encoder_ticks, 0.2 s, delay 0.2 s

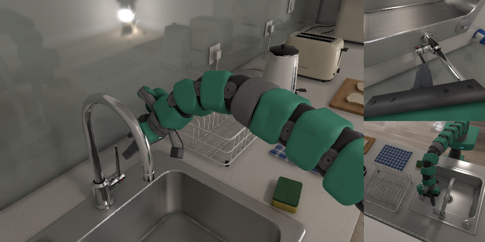R joints -17 20 16 5 17 22 -23, 867 28 140, 56 37 -74, -18 93 32, 0. Torso joints 270. Camera 385 396 611, 54 -65 -53, -78 -63 -1
1854,2278,2226,2109,2237,2296,1790,0,270

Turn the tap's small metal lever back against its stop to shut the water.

1902,2216,2235,2173,2132,2275,1778,80,270
